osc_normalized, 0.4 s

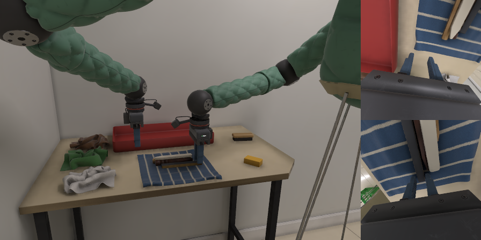R 549 97 25, 0 0 -100, 88 -47 0, 24. L 739 240 71, 0 0 -100, -89 46 0, 36. Base. Camera -55 697 417, 73 -62 -28, -65 -76 0

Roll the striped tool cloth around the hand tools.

[0.011, -0.042, 0.102, -0.002, 0.003, -0.013, 0.49, 0.001, -0.002, -0.003, 0.000, 0.000, 0.000, 0.34, 0.000, 0.000, 0.000]
